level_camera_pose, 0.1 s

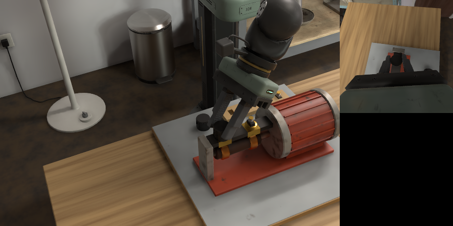R 48 567 605, -49 81 -34, -56 1 83, 31. Camera 706, -6 65 75, 100 8 0
R512642401451581466444501583031

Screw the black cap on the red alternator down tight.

R513642401451581467444501583048
